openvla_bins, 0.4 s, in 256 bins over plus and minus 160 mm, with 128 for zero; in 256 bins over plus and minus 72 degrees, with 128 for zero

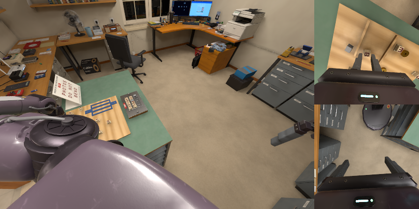R 371 126 261, 0 64 77, -82 -44 37, 110. L -480 177 640, 0 64 77, -74 -52 43, 26. Base. Head 35 50. Camera 661, 0 -64 -77

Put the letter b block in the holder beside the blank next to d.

128 128 128 128 128 128 255 127 140 143 128 128 128 60 128 128 128 128 128
